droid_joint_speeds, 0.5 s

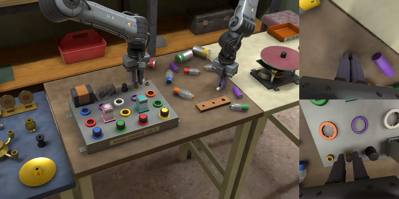R joints 38 13 -117 89 -46 -50 -24, 138 -39 80, 0 -1 -100, 2 -100 1, 20. L joints 16 47 -80 78 -26 -30 32, 221 318 13, 0 0 -100, 91 42 0, 7. Torso joints 725. Base. Camera 1132 -442 880, -70 32 -64, 41 91 2

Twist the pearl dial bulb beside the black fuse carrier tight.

[0.23, -0.19, -0.36, 0.01, 0.06, 0.17, -0.99, 1.00, 0.00, 0.00, 0.00, 0.00, 0.00, 0.00, 0.00, 1.00, 0.000, 0.000, 0.000, 0.000]
